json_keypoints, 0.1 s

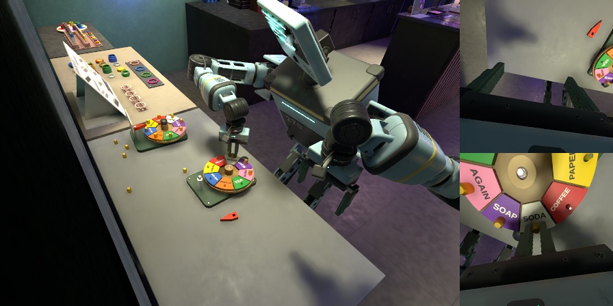R 407 -90 62, 0 0 -100, 72 -70 0, 14. L 456 329 266, 0 0 -100, 0 -100 0, 110. Base. Camera 892 523 740, -46 -60 -65, -82 58 5
{"right": {"points": [406.4, -90.6, 182.3, 394.6, -78.6, 62.3, 418.7, -102.2, 62.3]}, "left": {"points": [456.4, 328.6, 385.9, 456.5, 263.6, 265.9, 456.4, 393.6, 265.8]}, "base": [0.0, 0.0, 0.000]}

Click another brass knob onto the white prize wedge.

{"right": {"points": [406.7, -90.5, 168.2, 397.2, -81.2, 48.3, 416.1, -99.6, 48.2]}, "left": {"points": [457.2, 328.6, 385.4, 457.3, 263.6, 265.4, 457.1, 393.6, 265.4]}, "base": [0.0, 0.1, 0.000]}
